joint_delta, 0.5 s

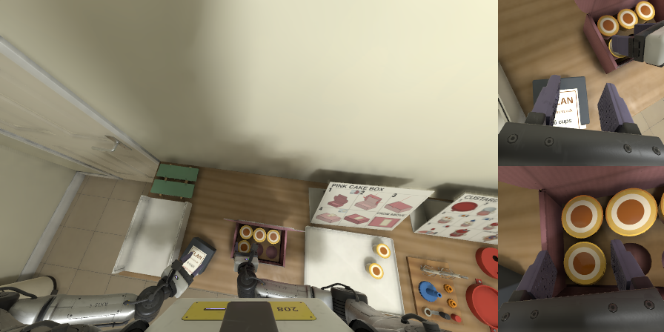R joints -8 16 -81 98 -47 -75 -82, 142 18 86, 65 6 -76, -6 -99 -14, 69. L joints 0 68 -95 131 -58 -44 -96, 101 213 202, 52 -49 -71, -69 -73 0, 50. Torso joints 749. Base. Head 0 69. Camera 216 0 932, 36 0 -93, 0 -100 0

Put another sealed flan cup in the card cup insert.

R441633524649484424541511 L500501500501501500499500 B500500500
